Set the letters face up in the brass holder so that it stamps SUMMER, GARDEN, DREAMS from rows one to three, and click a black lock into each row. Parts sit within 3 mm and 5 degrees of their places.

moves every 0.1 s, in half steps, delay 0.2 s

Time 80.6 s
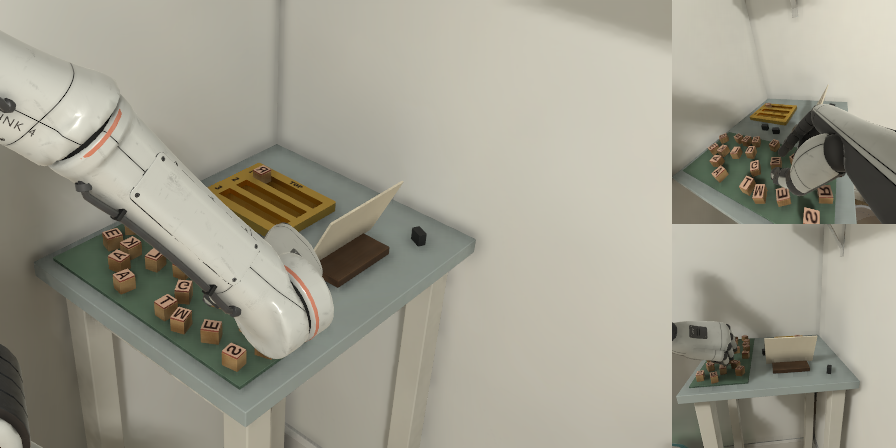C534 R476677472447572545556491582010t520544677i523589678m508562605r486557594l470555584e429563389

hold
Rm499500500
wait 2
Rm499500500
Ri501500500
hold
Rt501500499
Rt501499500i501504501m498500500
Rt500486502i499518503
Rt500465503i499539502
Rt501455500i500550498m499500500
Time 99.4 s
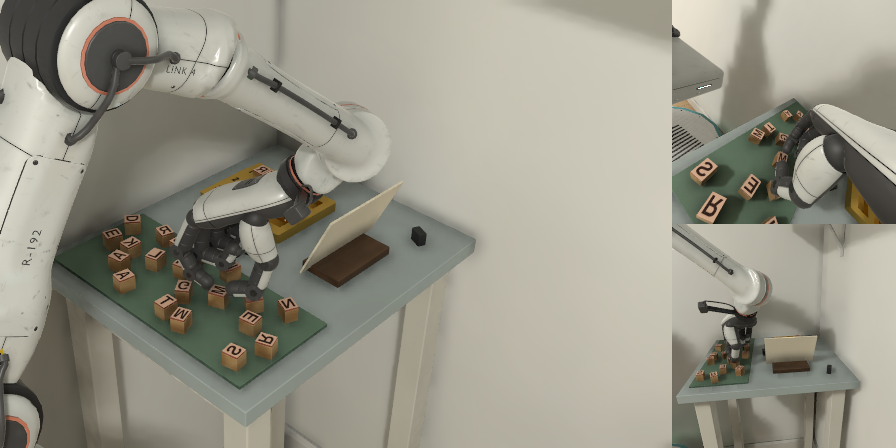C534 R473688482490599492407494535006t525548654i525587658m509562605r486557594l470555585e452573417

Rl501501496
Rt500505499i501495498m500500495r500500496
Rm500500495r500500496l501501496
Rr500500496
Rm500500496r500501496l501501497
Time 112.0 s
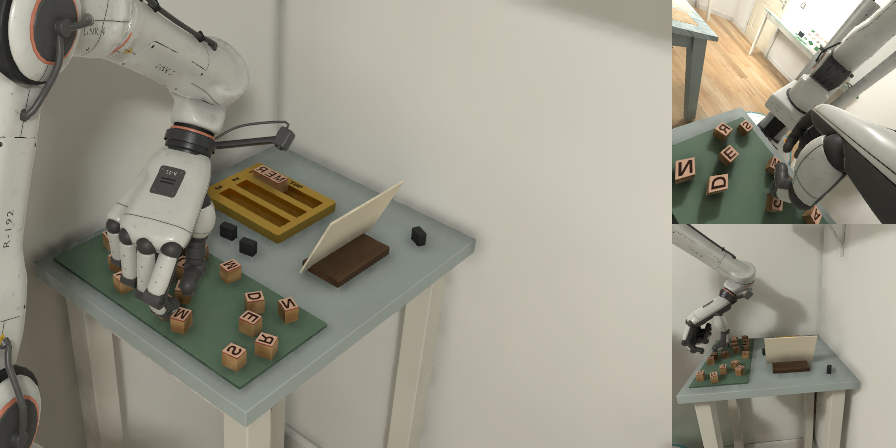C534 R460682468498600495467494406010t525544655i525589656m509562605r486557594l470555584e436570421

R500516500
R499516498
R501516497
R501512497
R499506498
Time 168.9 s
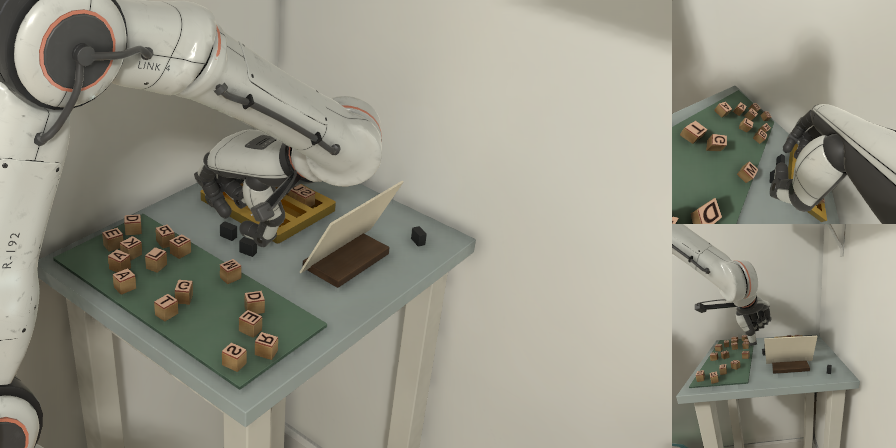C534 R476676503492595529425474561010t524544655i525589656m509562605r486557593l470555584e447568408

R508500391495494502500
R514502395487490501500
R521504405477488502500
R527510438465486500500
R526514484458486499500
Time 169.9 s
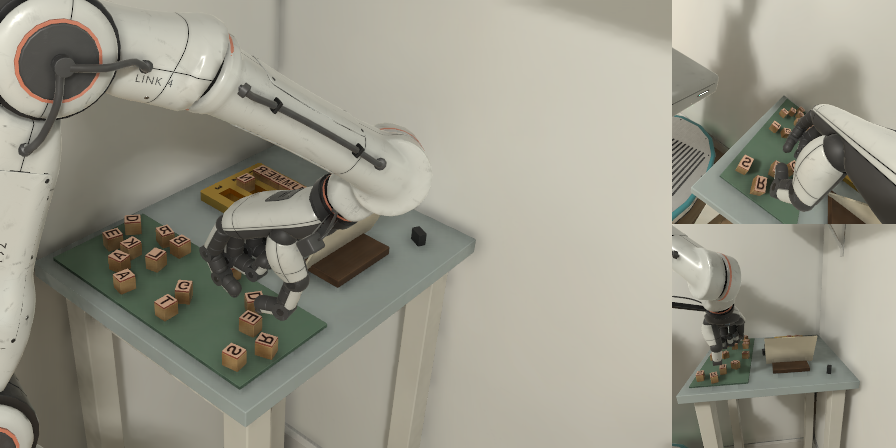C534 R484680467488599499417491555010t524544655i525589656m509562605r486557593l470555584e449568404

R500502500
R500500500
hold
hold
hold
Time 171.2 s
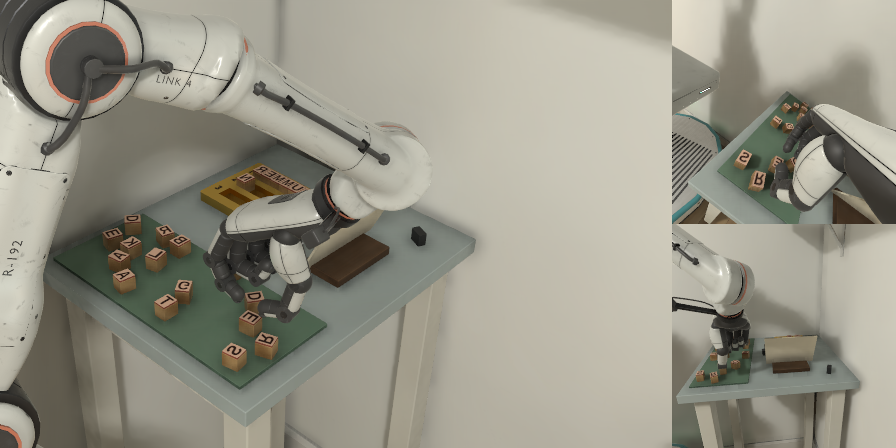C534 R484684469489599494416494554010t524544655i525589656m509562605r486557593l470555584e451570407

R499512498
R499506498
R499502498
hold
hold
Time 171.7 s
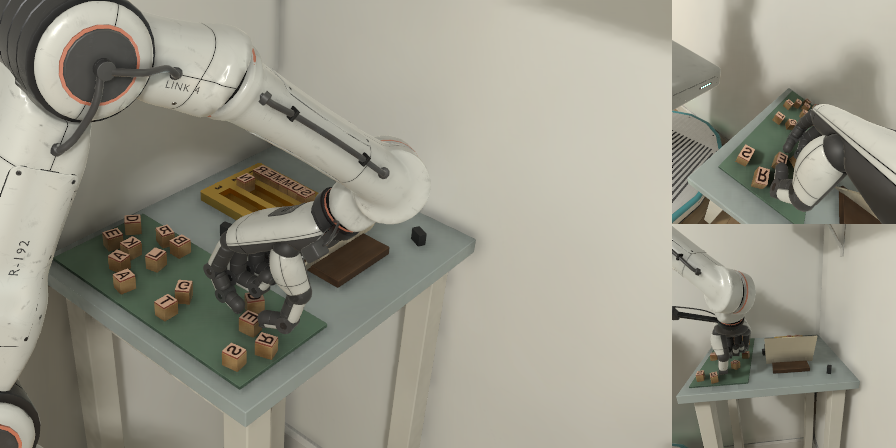C534 R484688469489599494416494554010t524544655i525589656m509562605r486557593l470555584e453570408

Rt500503500i500498500
Rt500506500i500495500
Rt500505500
Ri501495500
Rt500500499i500498499
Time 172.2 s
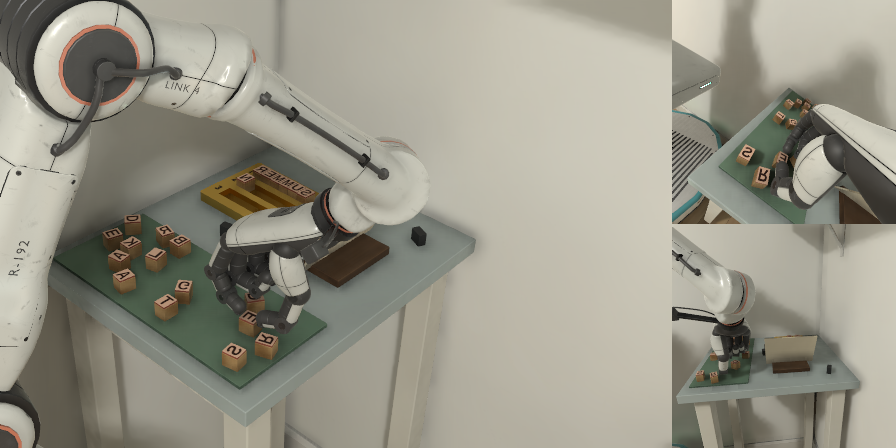C534 R484688469489599494416494554006t524547655i525587657m509562605r486557593l470555584e453570408

Rt501502498i501496498m500500496r500500497l500501497
Rt501503497i501496497m500499495r500500496l501500496
Rt501505498i501495498r500500496l501501496
Rt500505498m500500495r500500496l501501496
Rm500500495r500500496l501501496
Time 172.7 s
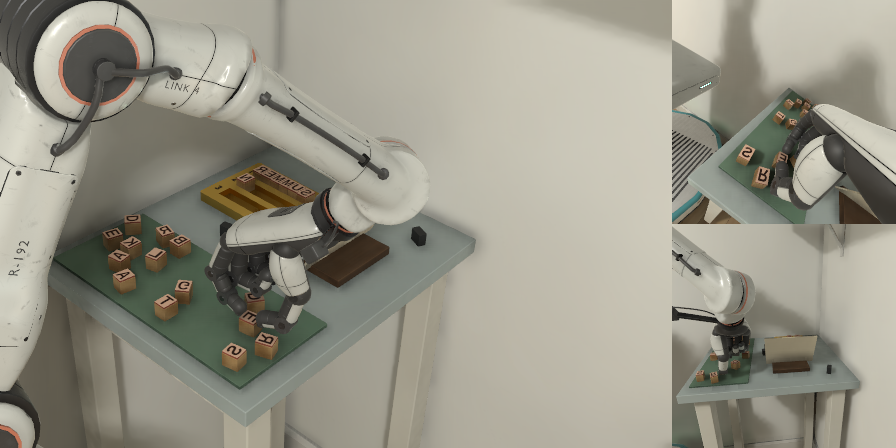C534 R484688469489599494416494554006t525546654i525586656m509561601r486557590l470556581e453570408

Rr499501496
R500496500m500500496r499501496l500501497
R500490500m500500496r499501496l500501497
R499480498
R499466498m500501497r500501497l500501497
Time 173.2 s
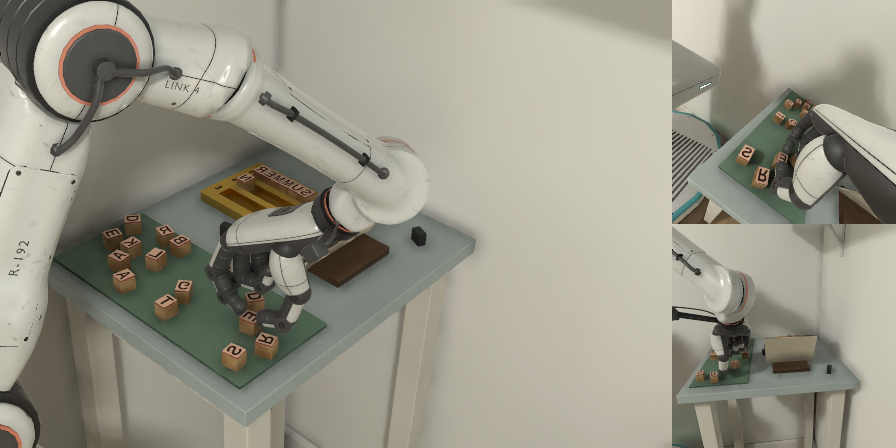C534 R484688469489599494416494554006t525547654i525586657m509561594r486558584l470557576e453570408

R499454503500502500500
R498444521500514500500
R498444540501526502500m500502498r500502499l500501499
R497452561501538502500
R496466574501546502500
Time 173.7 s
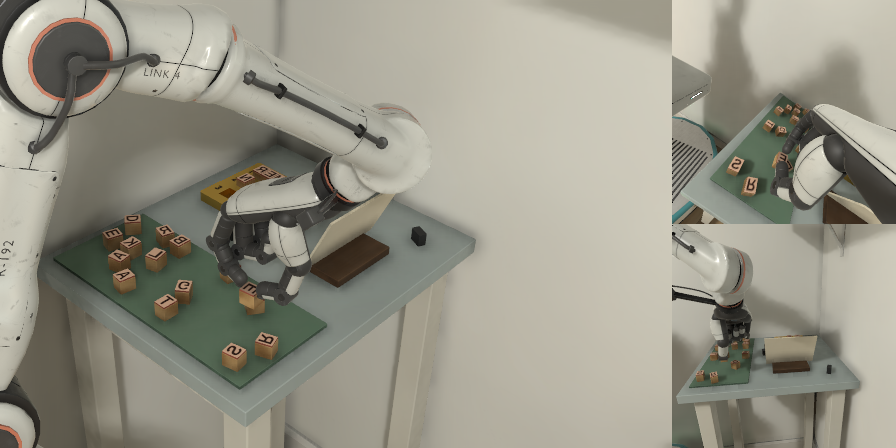C534 R484676472489599496420494560006t525547654i525586657m509562591r486559580l469559573e449568405

R497474580503550503500
R495480581505552502500
R495486581504552500500
R496490583505554498500
R495494581505554498500
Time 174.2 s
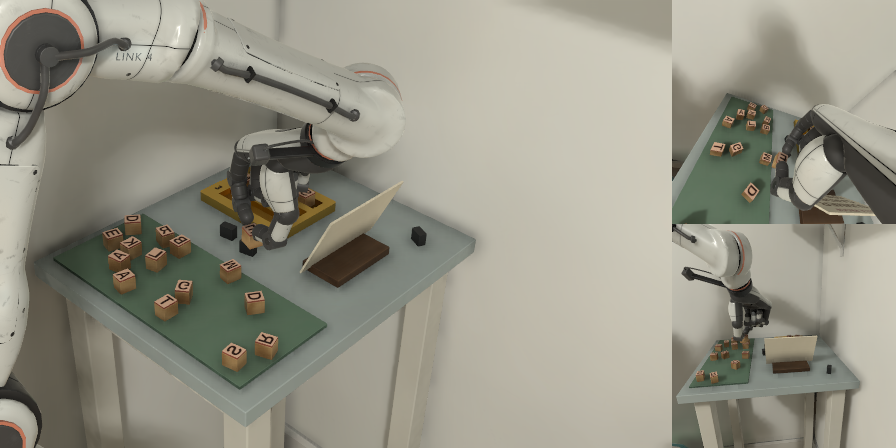C534 R483669494485599501454492588007t525547654i525586657m509564589r486560580l469559572e443567404

R493496582506554499500
R495498581508552499500
R494502579507552497500
R495506577505550496500
R495506572505546496500
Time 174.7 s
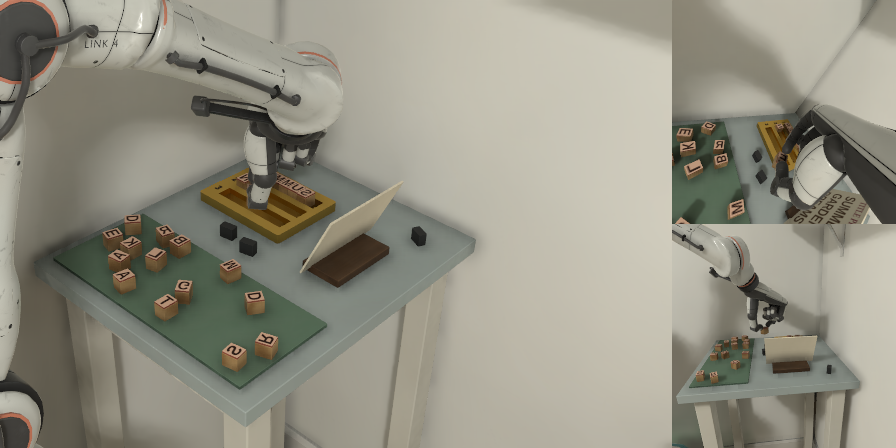C534 R482668517487599510501490599007t525547654i525586657m509564589r486560580l469559572e438565404

R495506562507540497500
R494506551505534496500
R495508542505528496500
R495508537505522496500
R498508529503520497500
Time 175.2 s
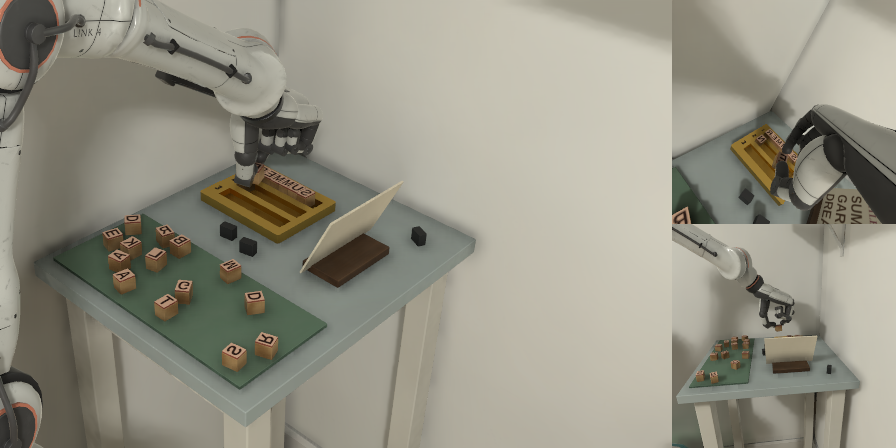C534 R481670535493598516538488592007t525547654i525586657m509564589r486560580l469559572e436566409

R497506528502518499500
R495508524502516499500
R497508523502514499500
R497510523502514499500
R498512525502516499500
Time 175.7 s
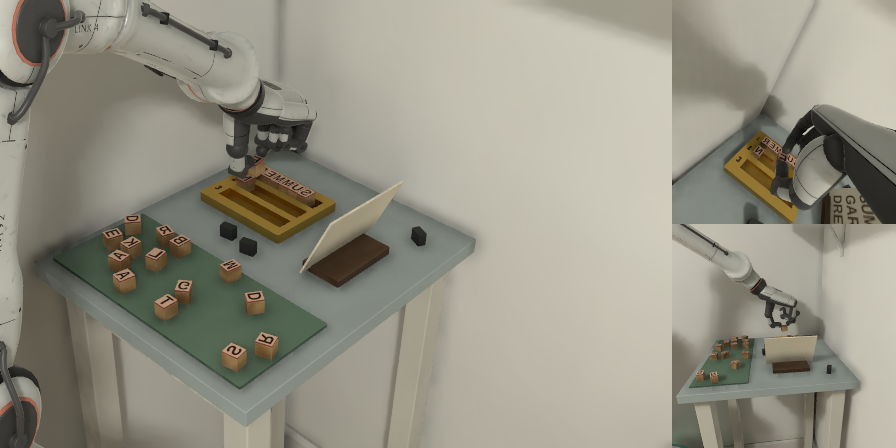C534 R480672543496598519553486584007t525547654i525586657m509564589r486560580l469559572e435568415

R498516525502516499500
R499518522502516499500
R498518516501512497500
R501516513501508497500
R501516506502506499500
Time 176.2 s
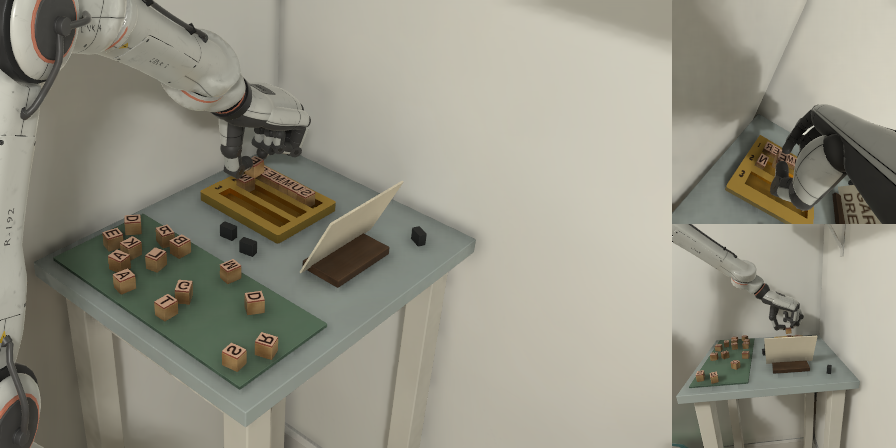C534 R480677550499598520564485576007t525547654i525586657m509564589r486560580l469559572e435571422

R500512500
hold
R501500497
hold
hold
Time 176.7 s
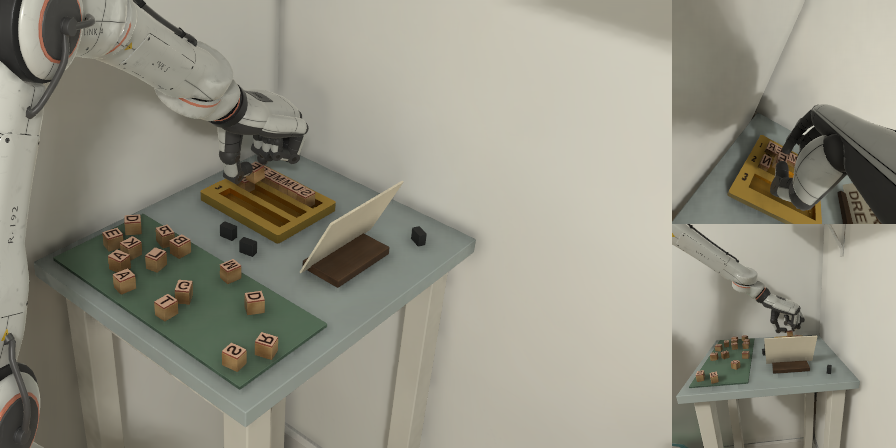C534 R480680552500598521566484573007t525547654i525586657m509564589r486560580l469559572e435572425

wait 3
R500504496502502499500
R500508496504504498500
R500512496
R499514498
R499514498
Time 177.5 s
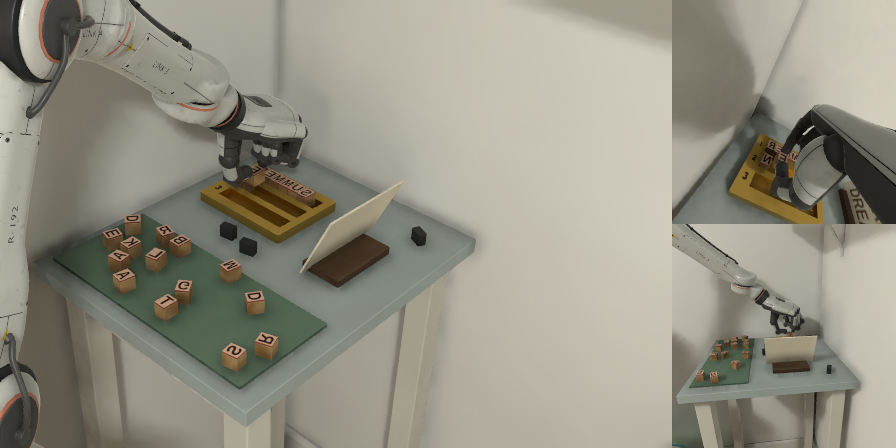C534 R480682551501598522567483572007t525547654i525586657m509564589r486560580l469559572e435572425

R499510498
R501506497
R500504496
R500502496
R498502496
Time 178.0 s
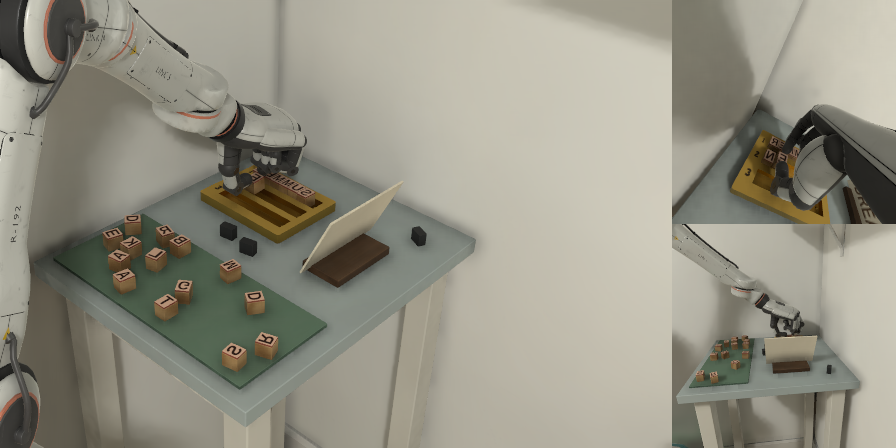C534 R480685551501598522567483572007t525547654i525586657m509564589r486560580l469559572e436573427

R499504498
R498504501
R498504501498500501500
R498502501
R500502500499500503500
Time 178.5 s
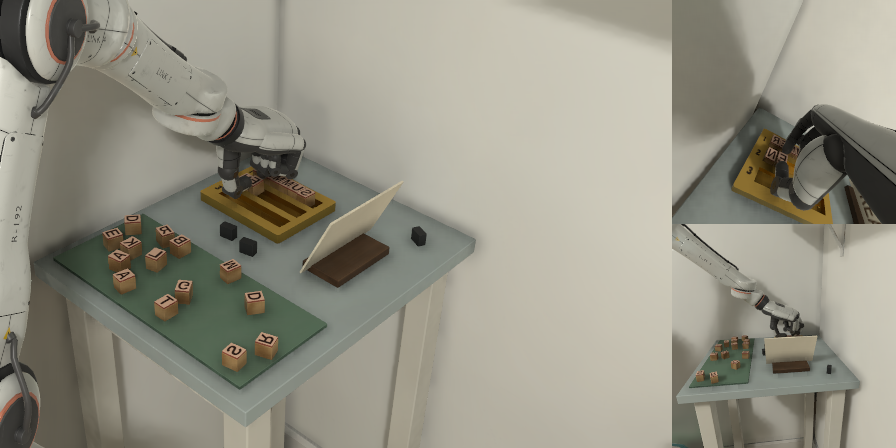C534 R479687552501598522567483572007t525547654i525586657m509564589r486560580l469559572e436574428

hold
hold
hold
Rt500502500i500497499
Rt501500500i500499500
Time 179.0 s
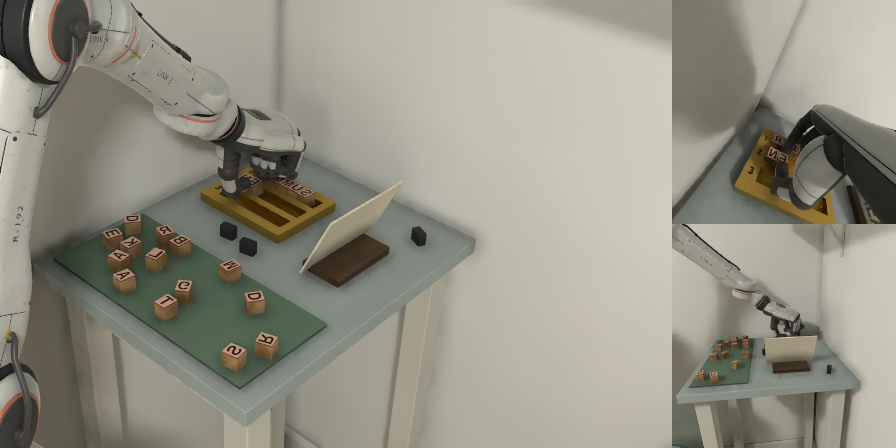C534 R479687552500598521567485572007t525547654i525586657m509564589r486560580l469559572e436574429

Rt500499500i500501500
Rt500498500i500502500
Ri500503500
Rt500499500m500498507r500498506l500499502
Rm500497510r500498505l501497507
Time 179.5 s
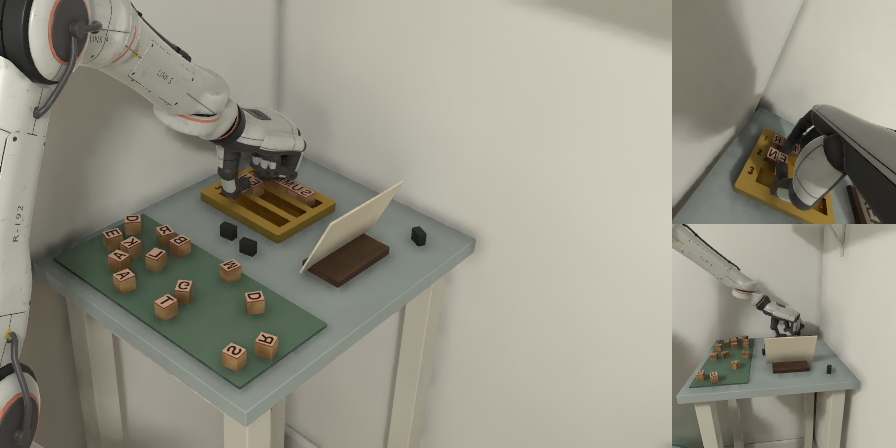C534 R479687552500598521567485572009t525545655i525587657m509564589r486560580l469559572e436574428

Rm500498511r500496507l501498505
Rm499500509r500499507l501498508
Rl501499506
Rr500501505l501499505
R499494498m500500502
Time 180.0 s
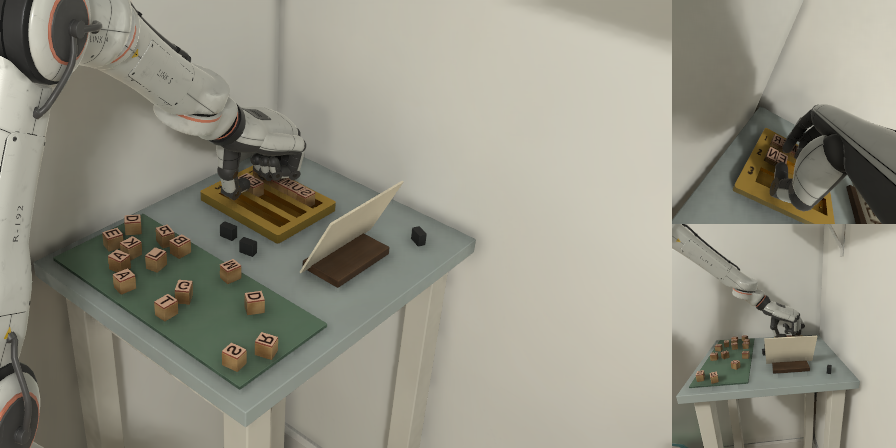C534 R479687552500598521567485572009t525545655i525589657m509561603r486557589l469556581e436574428

R502486499r500500502l500500501
R504474498l500500501
R505462496
R505460476t500502500i500498499
R505466443t500504499i500495498m500501497r499500497l501500497
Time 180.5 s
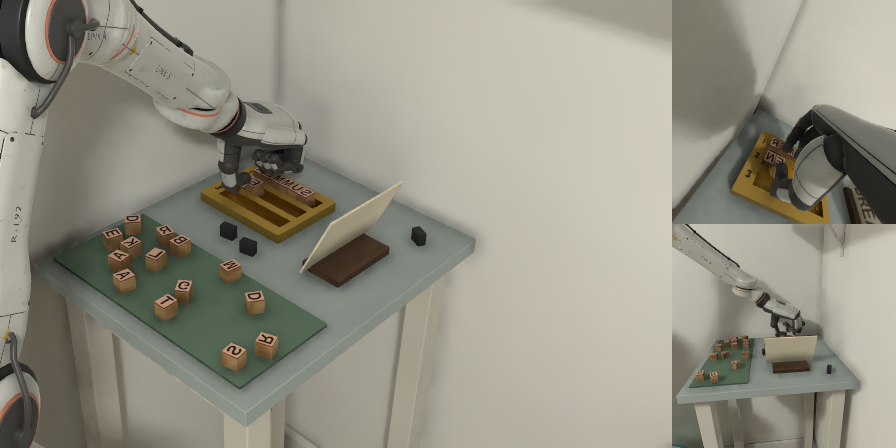C534 R480684552500598521568485572010t525545655i525589657m509561605r486557593l470556584e436573427

R506474416t500501499i500498499m500501500r499500500l501500500
R504482402500500500500t500499500r500500501l500500501
R502490398498510501500i500501501
R501496401496528500500t500499501
R501498410494542501500m500500501
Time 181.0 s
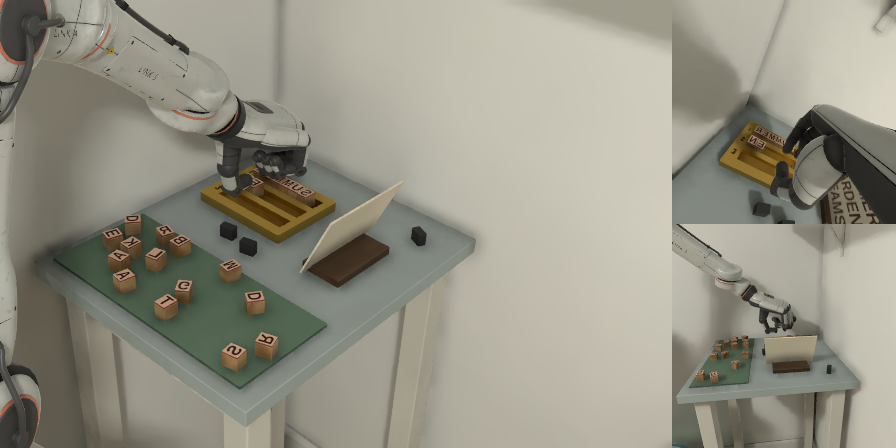C534 R481676533501598522568484571007t525546654i525587656m509562604r486557593l470556585e433567412

R501500425494550501500
R502502436493556499500
R500502445491556500500
R499502450492556501500
R501502453493556503500
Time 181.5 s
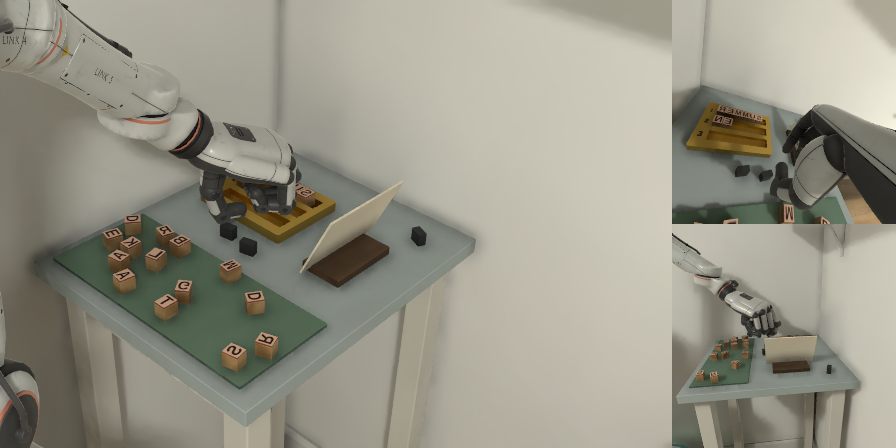C534 R482676512508598517592486536008t525545655i525588657m509562605r486557594l469556585e427564399

R503504457493556503500
R502504460492556501500
R502504460495556502500
R502504462495556502500
R502504462495556502500
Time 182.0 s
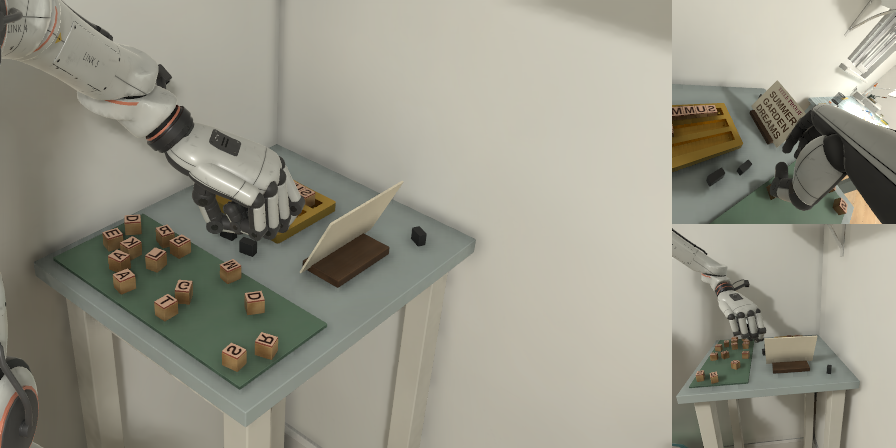C534 R482677499512599507598489486008t525545655i525588657m509562605r486557594l469556585e427565406

R503504463495556504500
R504504465495556504500
R504506465495556504500
R504508465496556506500
R504508465498556505500
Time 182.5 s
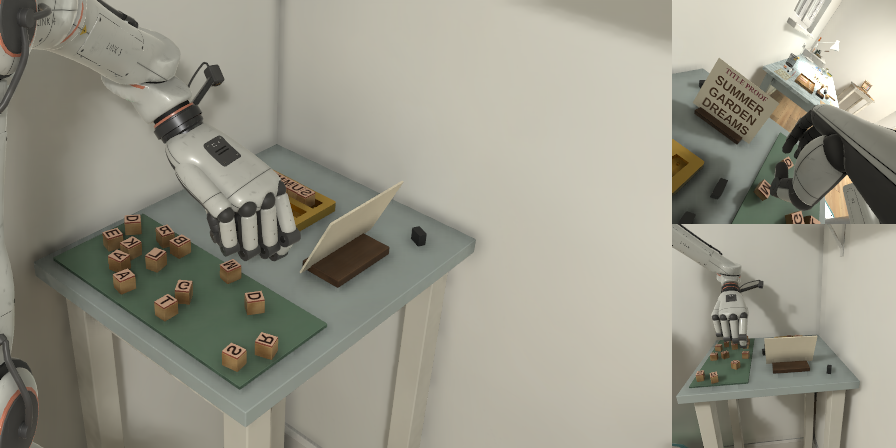C534 R483678489510600499578492438008t525545655i525588657m509562605r486557594l469556585e429568416

R506508469497552503500
R505510472499546503500
R503510477500538504500
R502508484499528503500
R501508488499518503500
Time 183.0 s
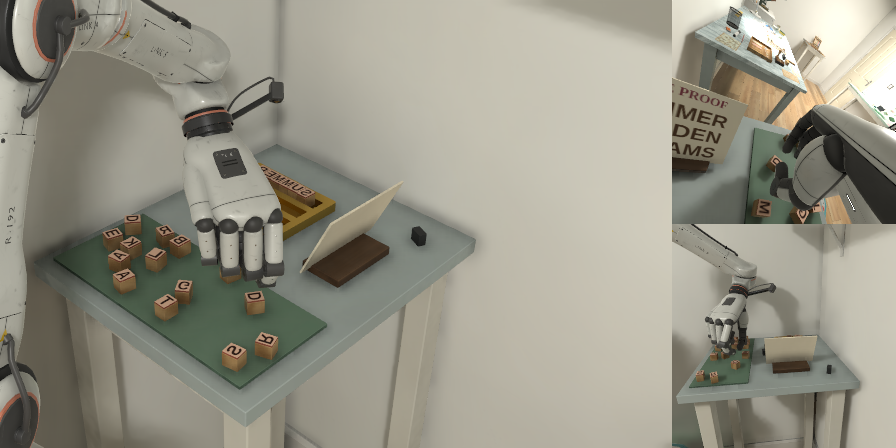C534 R483680480504600495541494409008t525545655i525588657m509562605r486557594l469556585e435571424

R501508493500510500500
R502504495500504500500
hold
R499500498
hold
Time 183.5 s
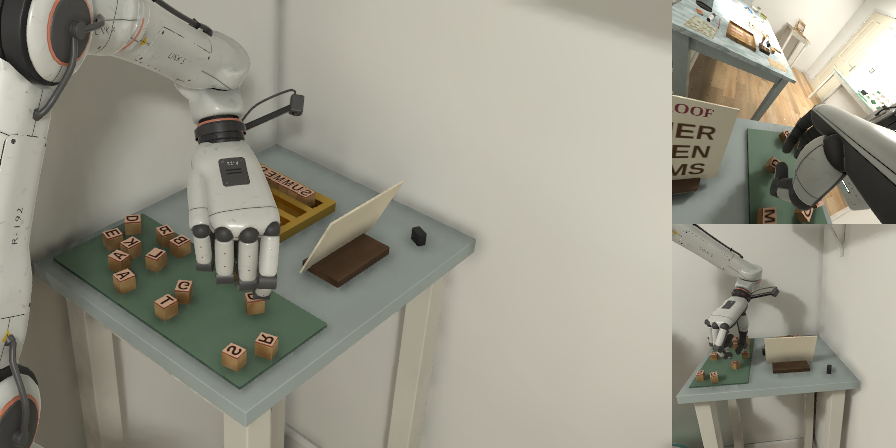C534 R483682478502600494529494405008t525545655i525588657m509562605r486557594l469556585e437573426

hold
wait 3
R501502497
R502506499502502499500
R500512500
R499516498
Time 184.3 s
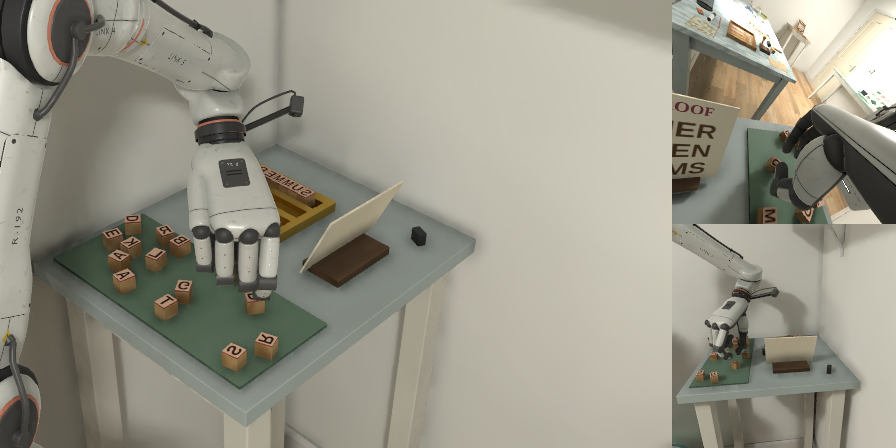C534 R483683478502600494530494405008t525545655i525588657m509562605r486557594l469556585e437573426

R499516498501500502500
R501514497
R501510497
R499506498
R499502498
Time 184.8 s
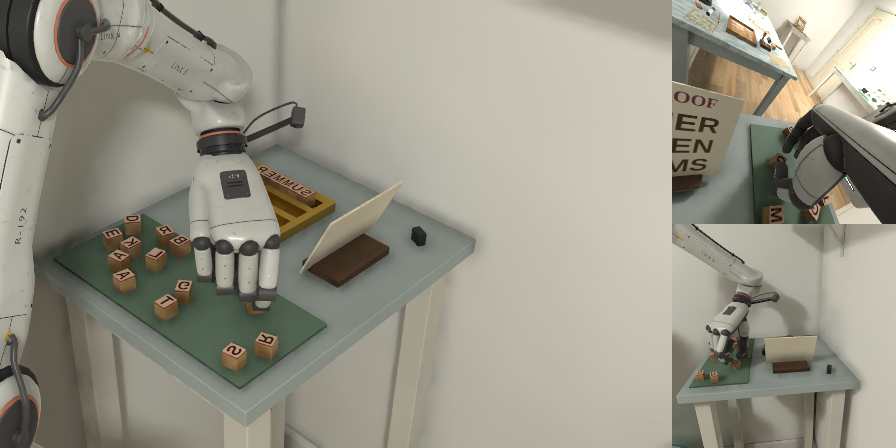C534 R483687478501600495529495404008t525545655i525588657m509562605r486557594l469556585e438574428

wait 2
Rt500503500i500497500
Rt500505500i500495500
Rt500505500i501494500
Rt500504500i501494500
Rt500499499i500498499
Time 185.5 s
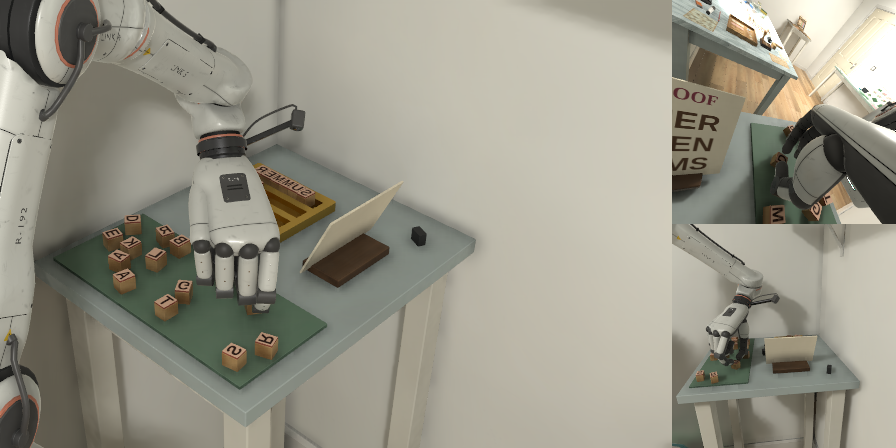C534 R483688478501600495529495404005t525548655i525585657m509562605r486557594l469556585e438574428

Rt500502498i500496497m500500498r500500498l501500498
Rt500504497i500496496m500499495r500500496l501501496
Rr500500496
Rt501506497i501495498m500500495r500500496l501501496
Rt501506498m500500495r500500496l501501496
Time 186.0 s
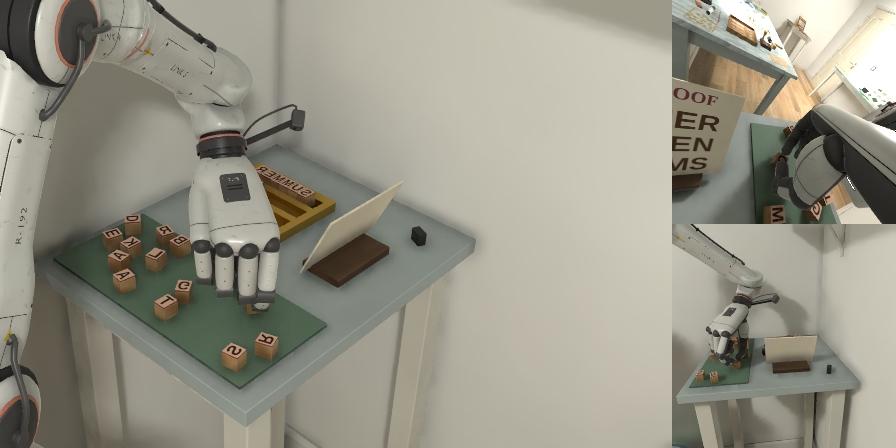C534 R483688478501600495529495404004t524548655i525583657m509562603r486557592l470556583e438574428

Rr500500496
Rm500500496r500501496l500501497
R501490497m500500496r499501496l500501497
R501478497
R500462500500498500500m500501496r499501496l500501497
